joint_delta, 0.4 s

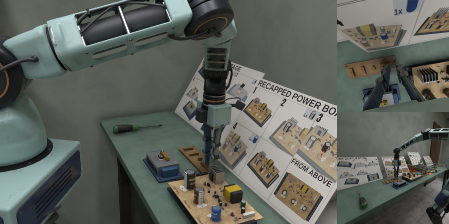R joints 71 71 55 87 -65 59 -125, 475 -336 48, -1 0 -100, -80 -60 1, 19. Torso joints 384. Base. Camera -444 -375 522, 93 17 -34, 19 -98 1

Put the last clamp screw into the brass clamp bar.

R499502497501497495503500 B500500500
